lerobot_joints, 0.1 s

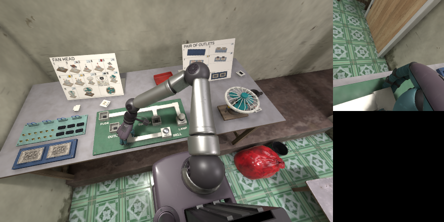R joints 11 74 60 101 -33 43 -83, 340 298 854, 0 0 -100, -71 70 0, 35, tips 15 21 124, 24 70 126, 6 71 125, -10 43 56, -22 42 51. Torso joints 734. Base. Camera 12 140 1607, 54 -11 -84, -20 -98 0
{"j1.pos": 11.1, "j2.pos": 73.7, "j3.pos": 59.6, "j4.pos": 101.4, "j5.pos": -33.2, "j6.pos": 43.1, "j7.pos": -82.5, "grip.pos": 36, "thumb_x.pos": 15.3, "thumb_y.pos": 21.2, "thumb_z.pos": 124.4, "index_x.pos": 24.2, "index_y.pos": 70.5, "index_z.pos": 125.5, "middle_x.pos": 6.2, "middle_y.pos": 71.2, "middle_z.pos": 125.0, "ring_x.pos": -10.1, "ring_y.pos": 42.5, "ring_z.pos": 55.7, "little_x.pos": -22.0, "little_y.pos": 41.8, "little_z.pos": 50.7, "t1.pos": 734.2, "forward.pos": 0.0, "left.pos": 0.0, "turn_left.pos": 0.0}

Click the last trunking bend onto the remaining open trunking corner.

{"j1.pos": 11.0, "j2.pos": 73.9, "j3.pos": 59.7, "j4.pos": 101.2, "j5.pos": -33.3, "j6.pos": 43.1, "j7.pos": -82.7, "grip.pos": 22, "thumb_x.pos": 15.3, "thumb_y.pos": 23.2, "thumb_z.pos": 124.0, "index_x.pos": 23.7, "index_y.pos": 69.4, "index_z.pos": 125.0, "middle_x.pos": 6.2, "middle_y.pos": 70.1, "middle_z.pos": 124.5, "ring_x.pos": -10.6, "ring_y.pos": 42.0, "ring_z.pos": 56.1, "little_x.pos": -21.5, "little_y.pos": 41.6, "little_z.pos": 51.0, "t1.pos": 734.1, "forward.pos": 0.0, "left.pos": -0.1, "turn_left.pos": 0.0}
